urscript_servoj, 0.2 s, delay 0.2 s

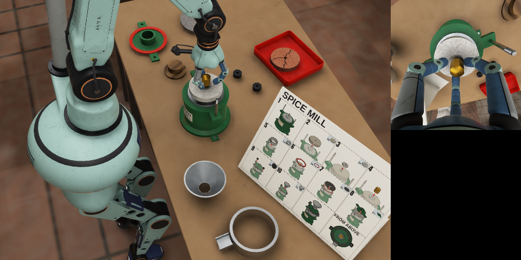R joints 1 0 136 0 35 -36, 297 -4 187, 0 0 -100, 82 58 0, 36, tips 0 -26 146, 22 13 147, -23 13 146. Torso joints 269. Base. Camera -63 -894 1275, 20 54 -82, 94 -34 0
servoj([0.0140, 0.0059, 2.3765, 0.0040, 0.6129, -0.6323])
rq_move(190)
set_thumb([0.000, -0.026, 0.146])
set_index([0.022, 0.013, 0.147])
set_middle([-0.023, 0.013, 0.146])
set_torso([0.269])
set_base([0.000, 0.000, 0.0000])

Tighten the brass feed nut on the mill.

servoj([0.0120, 0.0077, 2.3739, 0.0089, 0.6152, -1.4768])
set_index([0.023, 0.014, 0.147])
